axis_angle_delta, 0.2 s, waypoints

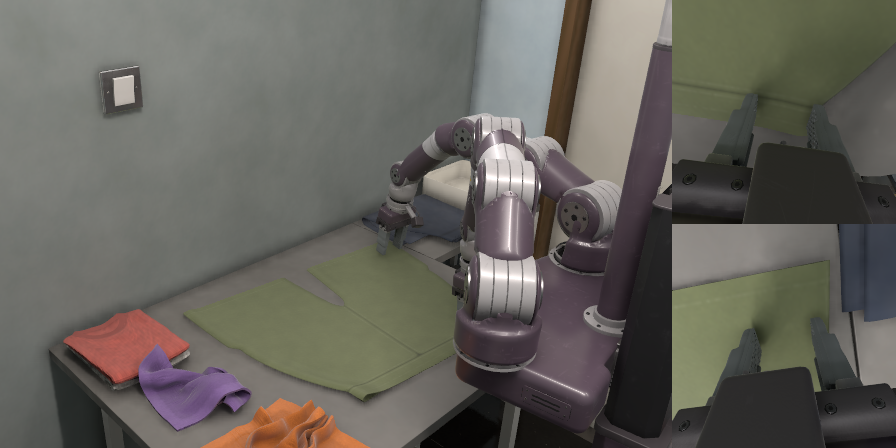R 612 -341 804, 17 -2 -99, -21 -98 -1, 50. L 260 -155 809, -8 1 -100, -21 -98 1, 50. Base. Camera -307 1081 1667, 55 -71 -43, -78 -62 2

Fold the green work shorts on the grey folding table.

right position: 0.1 0.0 -0.6; rotation: -0.19 -0.13 0.97 0.6
left position: 0.0 0.0 -0.6; rotation: -0.78 -0.57 0.26 0.2
base: 0.0 0.0 0.0
